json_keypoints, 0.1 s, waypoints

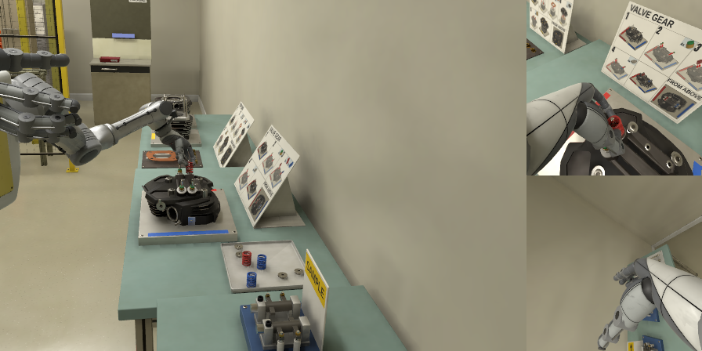R 528 -141 673, 67 74 -5, 66 -63 -40, 104, tips 9 -10 133, 25 112 135, 7 113 135, -11 113 131. L 71 908 167, 58 -33 -75, -5 -93 38, 12, tips 16 -31 122, 18 -70 123, 7 -49 69, -11 -46 61. Base. Camera 989 -608 790, -36 87 -35, 92 40 5
{"right": {"points": [447.6, -229.2, 678.6, 487.4, -101.6, 697.8, 569.5, -179.7, 648.1], "thumb": [8.8, -10.0, 133.1], "index": [24.9, 112.2, 134.9], "middle": [6.5, 112.7, 135.3], "ring": [-11.4, 113.1, 131.3]}, "left": {"points": [1.8, 948.2, 256.4, 70.1, 893.1, 172.9, 71.7, 923.1, 160.8], "thumb": [16.5, -30.7, 121.6], "index": [18.0, -70.0, 123.5], "middle": [7.1, -48.6, 69.0], "ring": [-10.9, -46.4, 60.9]}, "base": [0.0, 0.0, 0.000]}

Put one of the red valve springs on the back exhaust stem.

{"right": {"points": [447.4, -229.3, 678.6, 487.2, -101.7, 697.9, 569.3, -179.8, 648.2]}, "left": {"points": [2.9, 947.3, 253.1, 71.6, 898.0, 167.4, 72.6, 916.5, 159.9], "thumb": [16.3, -34.9, 121.2], "index": [18.9, -65.8, 121.9], "middle": [7.1, -47.8, 69.7], "ring": [-10.9, -44.7, 62.5]}}
